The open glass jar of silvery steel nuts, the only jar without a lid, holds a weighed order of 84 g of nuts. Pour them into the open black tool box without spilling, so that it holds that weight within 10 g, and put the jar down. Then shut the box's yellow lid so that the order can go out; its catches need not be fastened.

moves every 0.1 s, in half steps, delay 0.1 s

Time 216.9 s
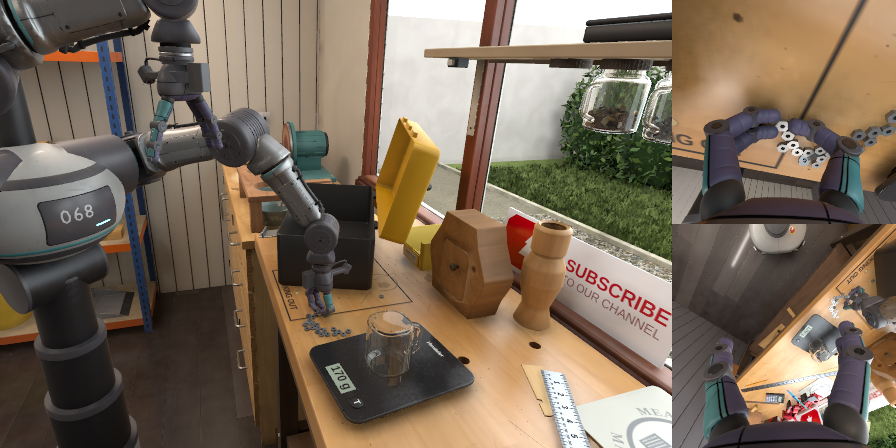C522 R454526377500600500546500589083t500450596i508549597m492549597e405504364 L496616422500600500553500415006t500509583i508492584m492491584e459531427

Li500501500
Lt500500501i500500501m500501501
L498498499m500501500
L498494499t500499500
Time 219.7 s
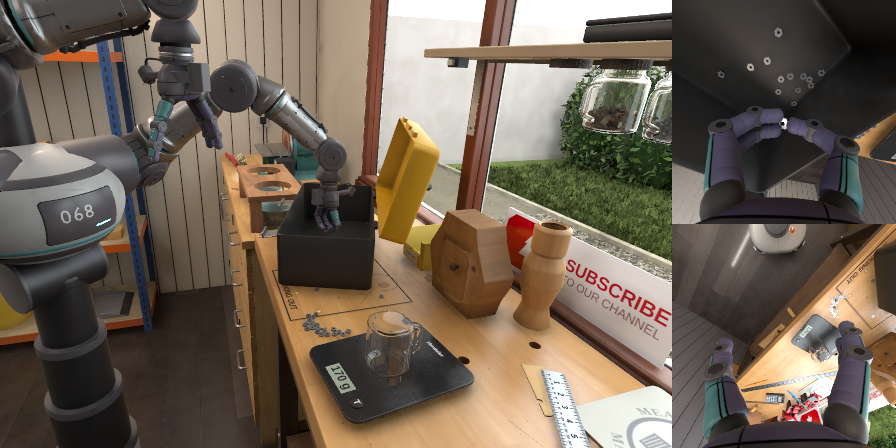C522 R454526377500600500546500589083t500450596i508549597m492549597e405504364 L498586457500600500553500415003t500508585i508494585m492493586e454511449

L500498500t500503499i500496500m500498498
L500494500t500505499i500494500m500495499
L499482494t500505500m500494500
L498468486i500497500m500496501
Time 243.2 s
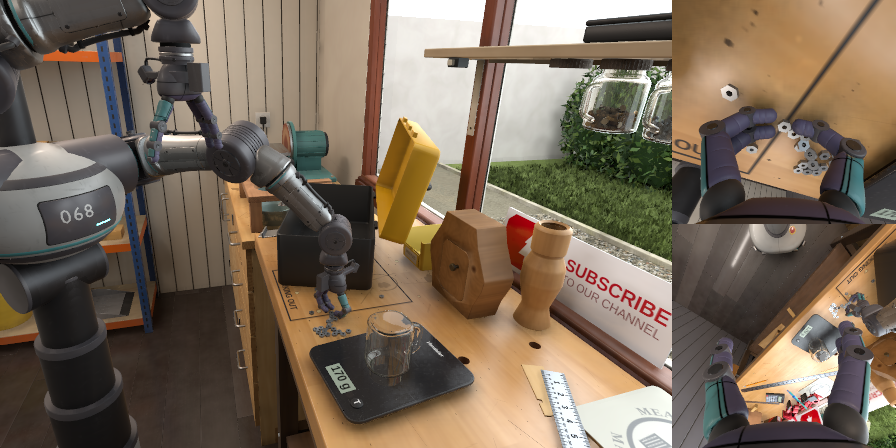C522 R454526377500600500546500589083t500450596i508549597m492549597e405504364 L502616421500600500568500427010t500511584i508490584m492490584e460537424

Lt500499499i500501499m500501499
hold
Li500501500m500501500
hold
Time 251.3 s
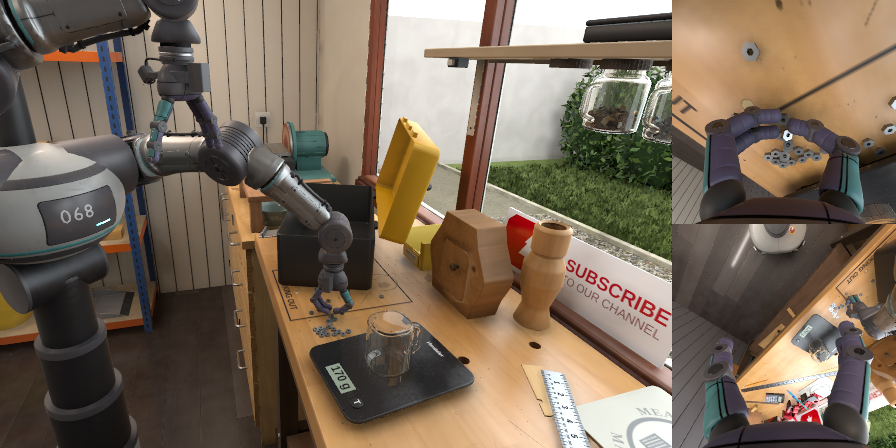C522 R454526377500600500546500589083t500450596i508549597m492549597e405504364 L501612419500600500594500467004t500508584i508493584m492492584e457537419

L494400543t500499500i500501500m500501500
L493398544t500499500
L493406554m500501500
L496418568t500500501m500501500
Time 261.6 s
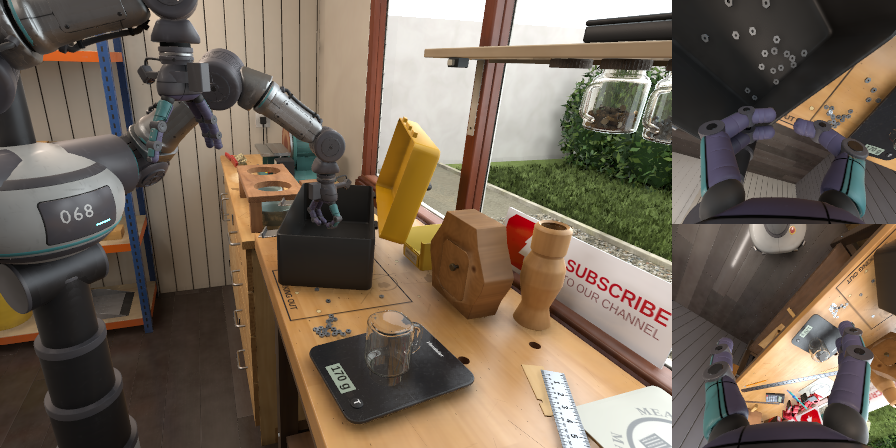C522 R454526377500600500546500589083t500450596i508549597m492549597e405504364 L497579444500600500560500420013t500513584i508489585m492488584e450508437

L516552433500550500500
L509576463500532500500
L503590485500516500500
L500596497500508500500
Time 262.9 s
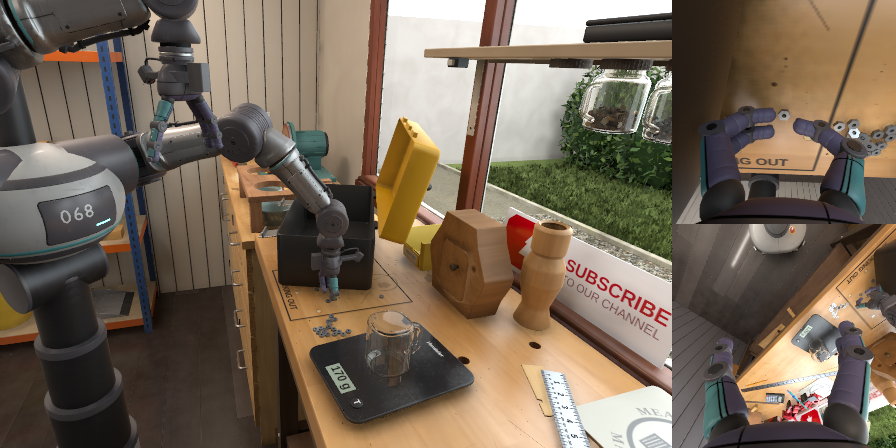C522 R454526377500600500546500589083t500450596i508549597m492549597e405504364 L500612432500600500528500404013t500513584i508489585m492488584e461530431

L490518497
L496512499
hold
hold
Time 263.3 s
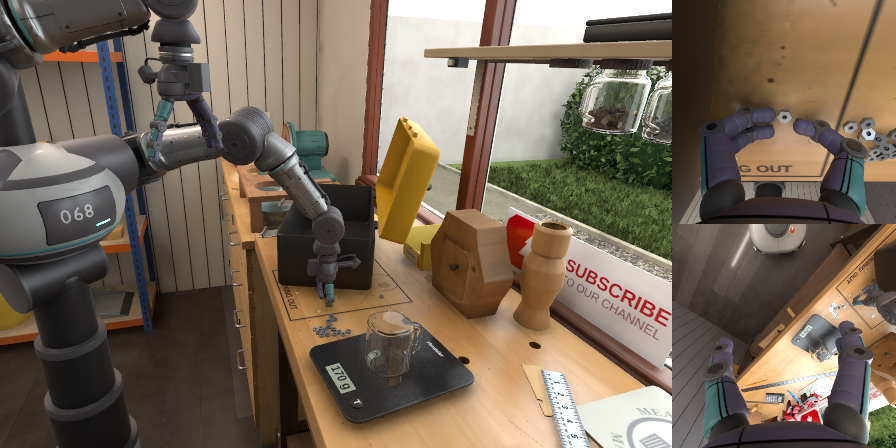C522 R454526377500600500546500589083t500450596i508549597m492549597e405504364 L498615431500600500523500403013t500513584i508489585m492488584e461531431

L500500500t500498500i500502500m500501501
Lt500495500i500505500m500504501
Lt500495500m500505500
Lt500499499i500501499m500501499
Lt500499499i500501499m500501499
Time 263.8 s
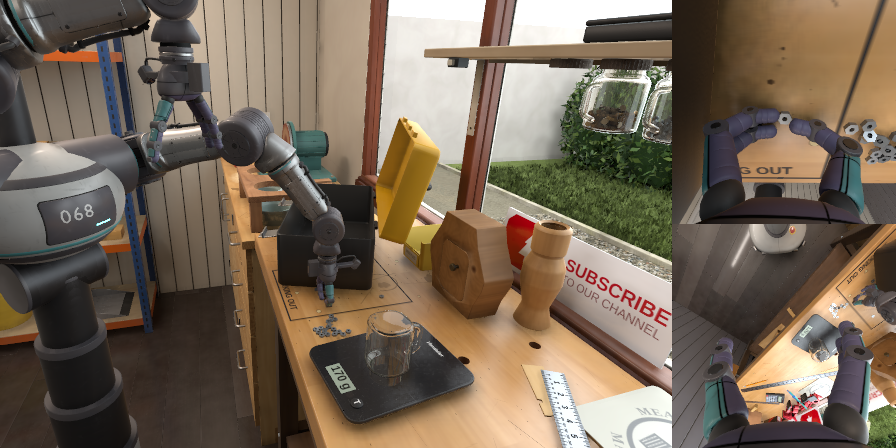C522 R454526377500600500546500589083t500450596i508549597m492549597e405504364 L499615431500600500523500403006t500509584i508492585m492491585e461531431

Lt500499499i500502499m500501499
hold
Lt500500501i500501501m500501501
Lt500499500i500501500m500500501
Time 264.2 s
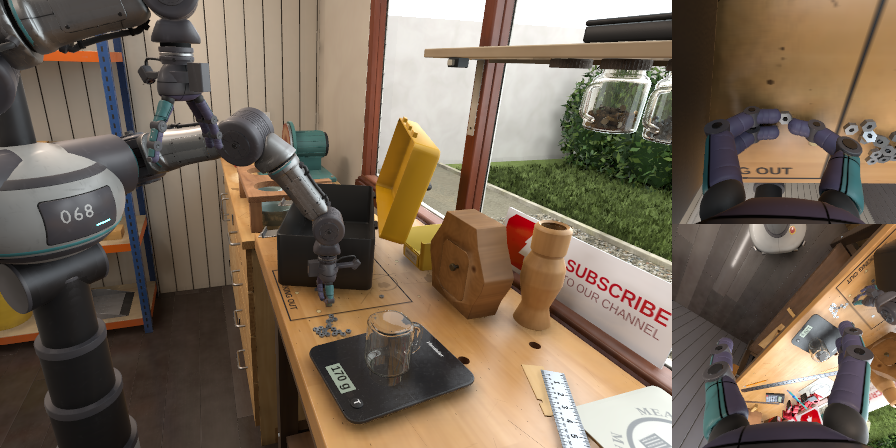C522 R454526377500600500546500589083t500450596i508549597m492549597e405504364 L499615431500600500523500403006t500509584i508492584m492492584e461531431

Lt500498499i500502499m500501500
hold
hold
Lt500499500i500501500m500501500
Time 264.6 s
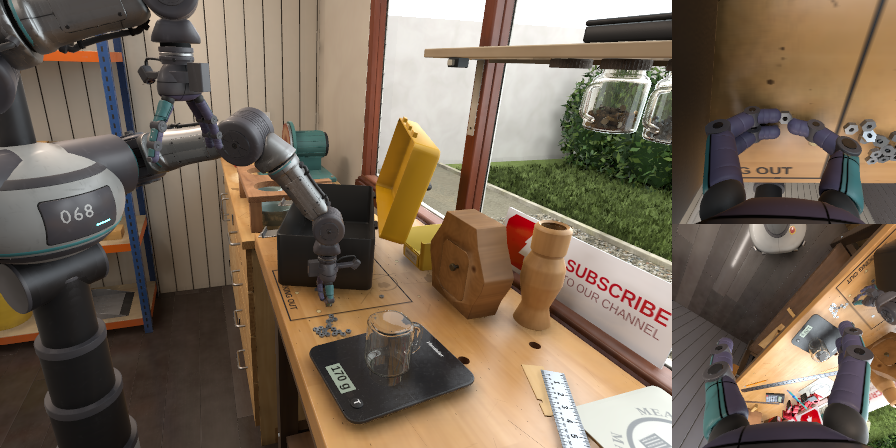C522 R454526377500600500546500589083t500450596i508549597m492549597e405504364 L499615431500600500523500403004t500508584i508492585m492493584e461531431

Li500502500m500501500
Lt500498499i500502499
L500498500
L500494500
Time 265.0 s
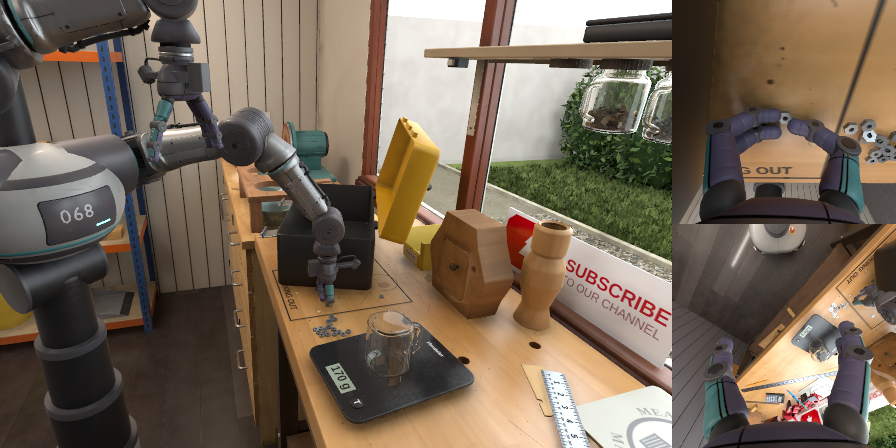C522 R454526377500600500546500589083t500450596i508549597m492549597e405504364 L499615431500600500523500403004t500508584i508492585m492494584e461531431

L500490500t500499501i500501500
L497482500i500502500
L497448500e488460506
L500412500e477436508
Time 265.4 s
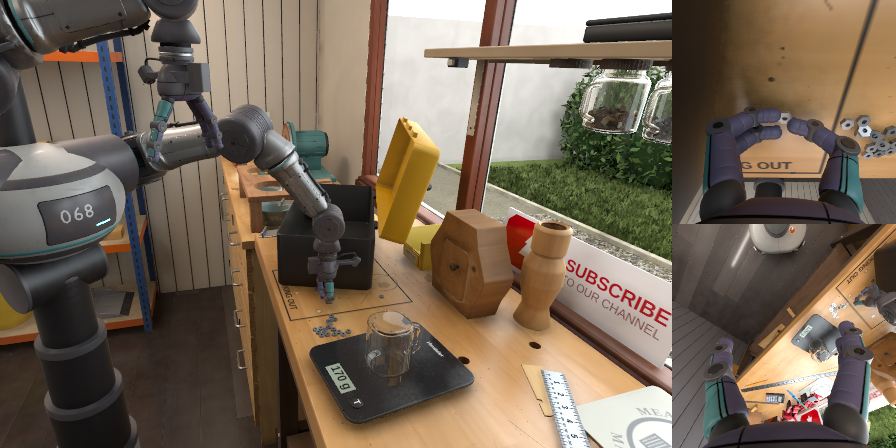C522 R454526377500600500546500589083t500450596i508549597m492549597e405504364 L498613431500600500523500403004t500508585i508492586m492494584e460530431

L498396499t500498499i500502499
L498396503
L499406522i500503498
L502418546t500498498
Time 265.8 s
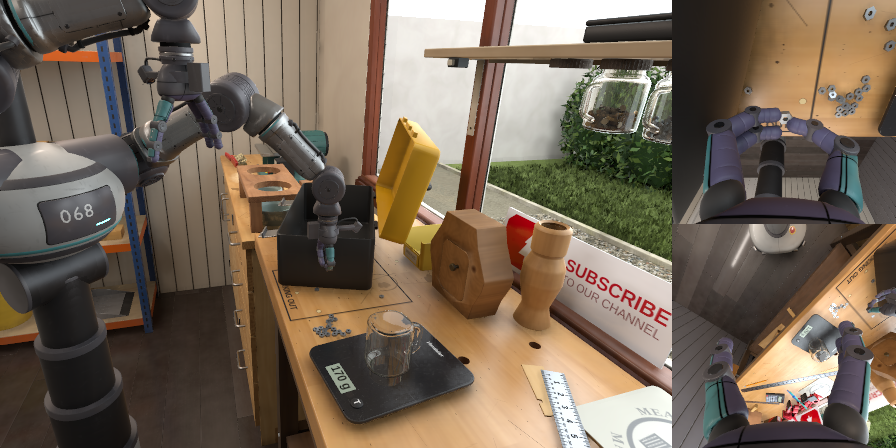C522 R454526377500600500546500589083t500450596i508549597m492549597e405503364 L498592432500600500523500403003t500508585i508493586m492494584e454515432

L504448574
L506480592
L506512592t500498498
L503534578i500503498
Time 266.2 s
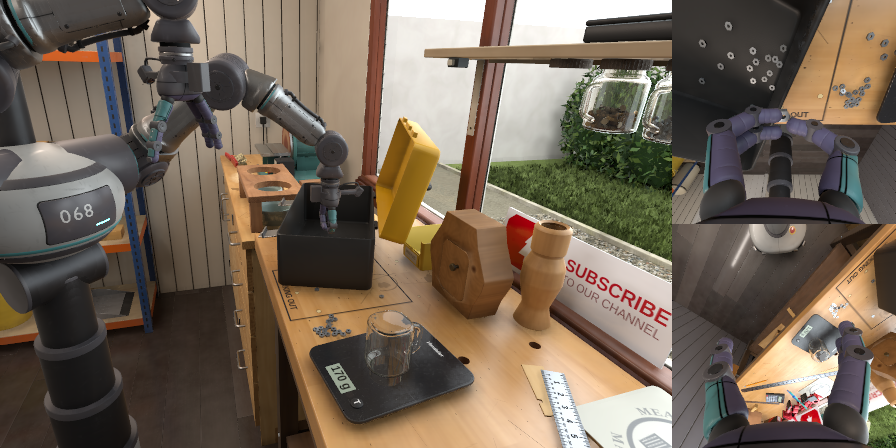C522 R454526377500600500546500589083t500450596i508549597m492549597e405503364 L499581446500600500523500403003t500508584i508493585m492494584e452509441

L501542547
L500540517
L500524503
Li500504498
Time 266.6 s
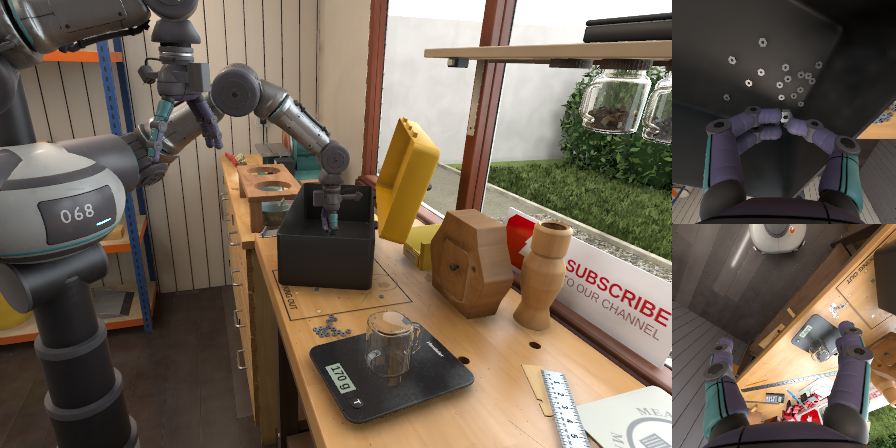C522 R454526377500600500546500589083t500450596i508549597m492549597e405503364 L500589457500600500523500403003t500508584i508493585m492494584e455513448

Lt500497498
hold
hold
hold
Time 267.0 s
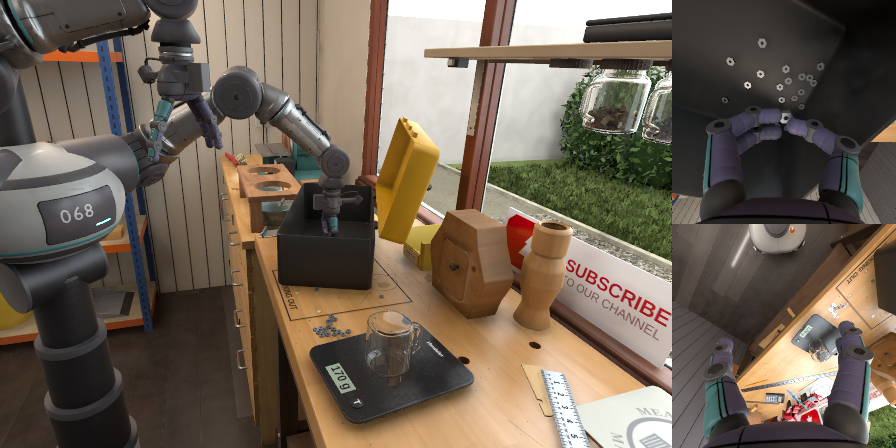C522 R454526377500600500546500589083t500450596i508549597m492549597e405503364 L500590457500600500523500403003t500508584i508493585m492494584e456514448

hold
hold
hold
L500498500t500499498i500502498m500497500
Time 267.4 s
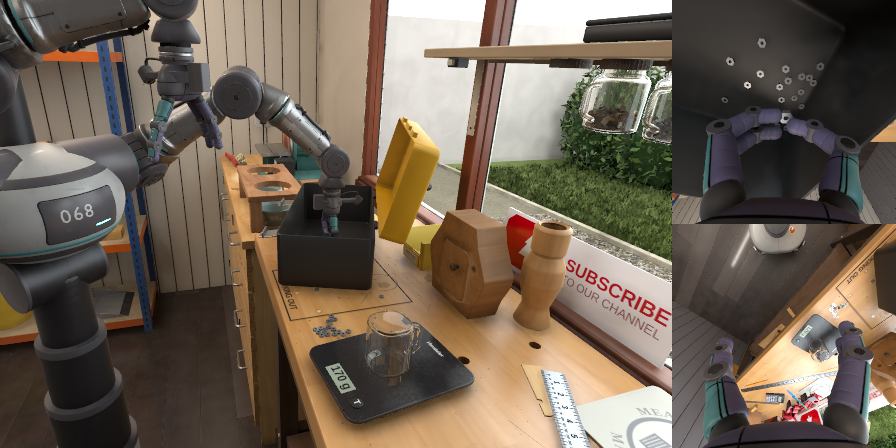C522 R454526377500600500546500589083t500450596i508549597m492549597e405503364 L500590457500600500523500403003t500508584i508493585m492494584e456514448

L500494500500502500500t500503499i500498499m500494501
L498480499500506500500t500504499i500497499
L499464494500514500500t500504499i500497499
L499456467500534500500t500503500i500497500
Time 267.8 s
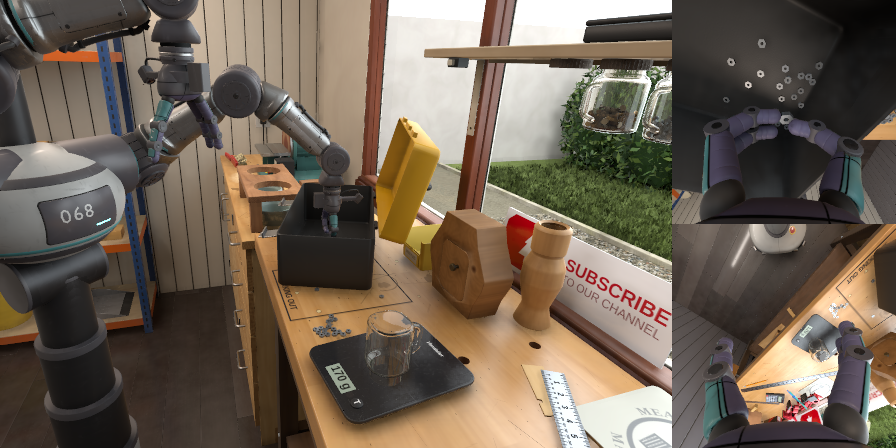C522 R454526377500600500546500589083t500450596i508549597m492549597e405503364 L500588457500600500521500402008t500510583i508492584m492490585e455513448

L501456437500554500500t500502501i500498501
L501470415500564500500i500498501
L501488405500564500500t500500501
L502500401500566500500
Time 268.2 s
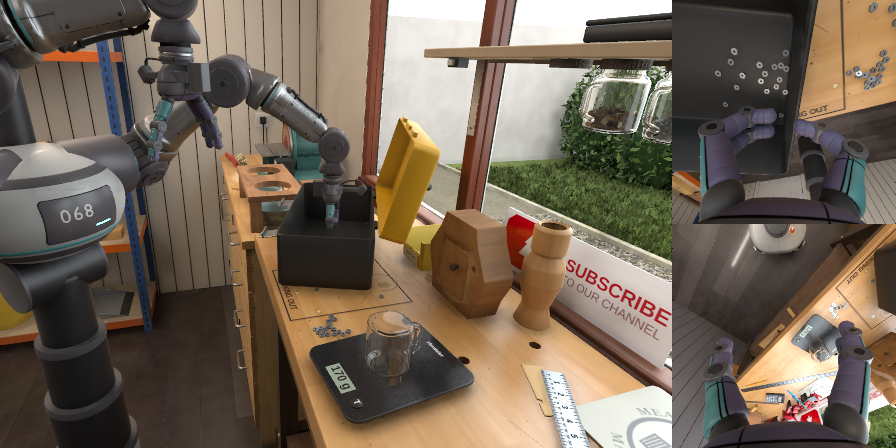C522 R454526377500600500546500589083t500450596i508549597m492549597e405503364 L500579445500600500486500401013t500513584i508489584m492488585e452509444

L502506404500566500500
L501526412500560500500
L501552427500552500500
L501574457500536500500
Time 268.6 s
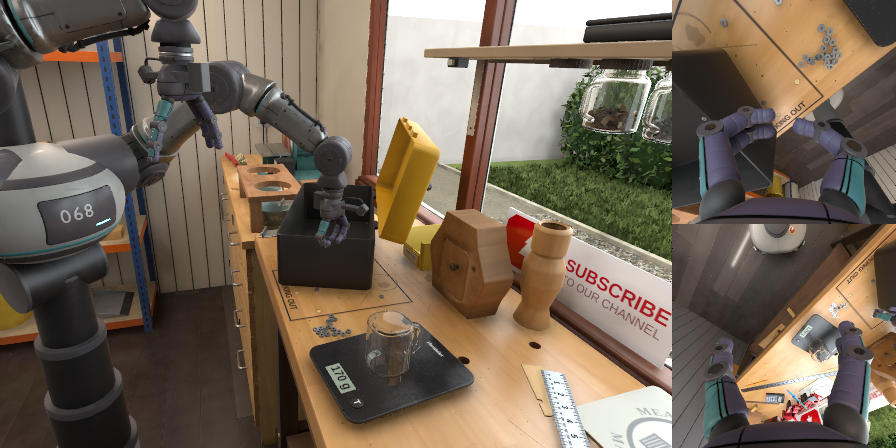C522 R454526377500600500546500589083t500450596i508549597m492549597e405503364 L500582425500600501441501419013t500512584i508488584m492488585e453512435

L502590484500518500500
L500594497498510499500
L499590502498506499500
L499570502500504500500
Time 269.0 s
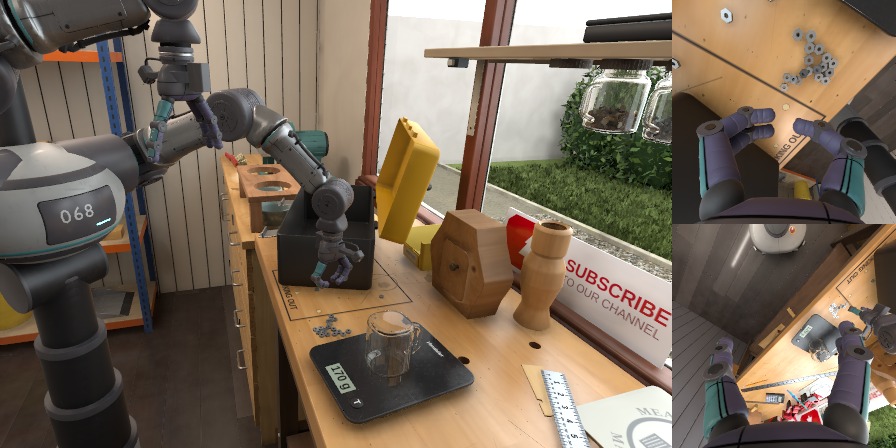C522 R454526377500600500546500589083t500450596i508549597m492549597e405503364 L501600419500600500427500432013t500512584i508488584m492488585e458523431

L500548500500504500500
L500524500
hold
hold
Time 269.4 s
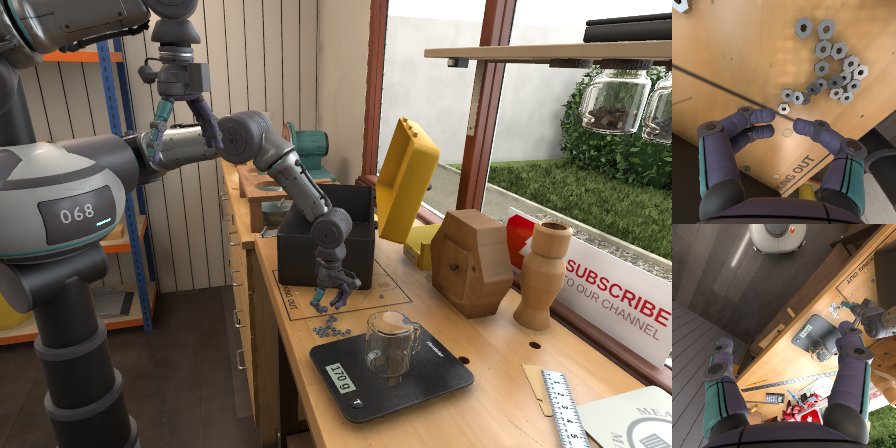C522 R454526377500600500546500589083t500450596i508549597m492549597e405503364 L501612419500600500425500434013t500512584i508488584m492488585e461531430

hold
L499508502500498500500
L499518502500496500500
L500518500
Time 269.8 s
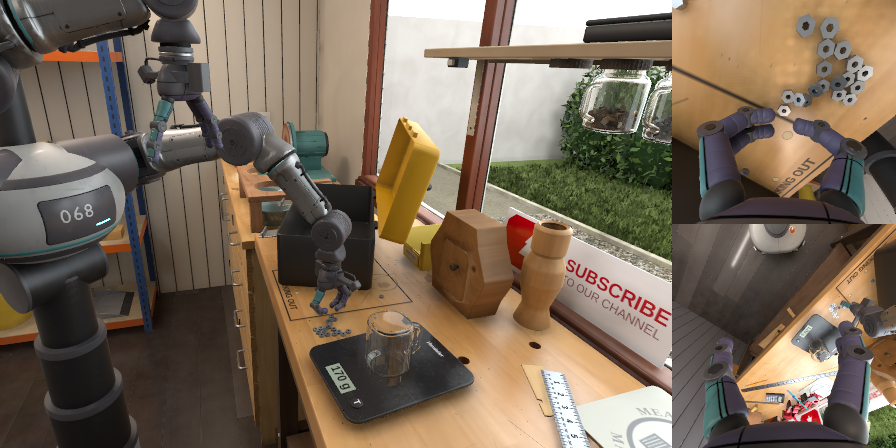C522 R454526377500600500546500589083t500450596i508549597m492549597e405503364 L501613419500600500426500433013t500512584i508488584m492488585e461532430

L500512500
hold
hold
Lt500498500i500501500m500502500
Lt500495500i500505500m500505500
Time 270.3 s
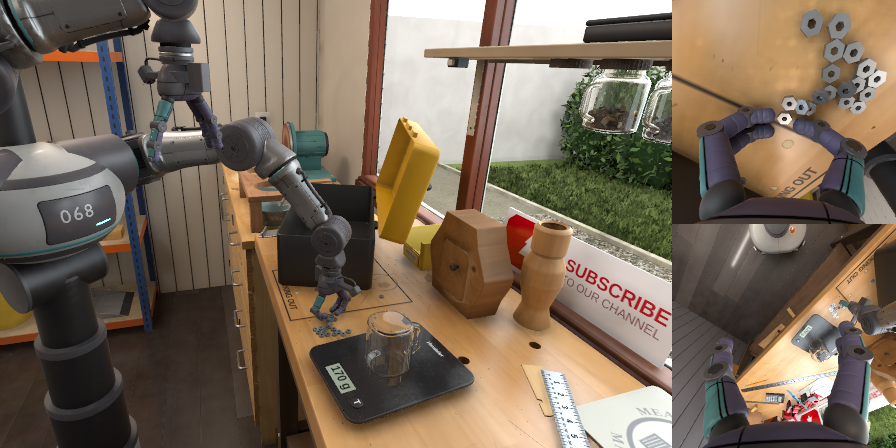C522 R454526377500600500546500589083t500450596i508549597m492549597e405503364 L501615419500600500426500433013t500512584i508488584m492488585e462534430

hold
Lt500499500i500501500m500501499
Lt500499499i500501499m500502499
Lt500501500i500501500
